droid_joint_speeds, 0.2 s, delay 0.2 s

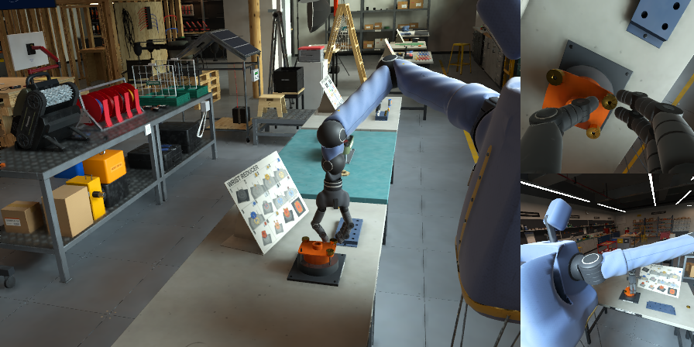R joints 108 58 -123 132 -70 -5 -43, 544 -327 111, 1 0 -100, -92 -39 -1, 26, tips 0 -25 177, 15 24 178, -15 23 178. Torso joints 772. Base. Camera 282 1134 871, 31 -89 -33, -95 -31 -5

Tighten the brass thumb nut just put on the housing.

[0.02, -0.01, -0.05, 0.01, 0.04, -0.02, -1.74, 0.83, 0.000, 0.000, 0.000, 0.000, 0.000, 0.000, 0.000, 0.000, 0.000, 0.009, 0.000, 0.000, 0.00]
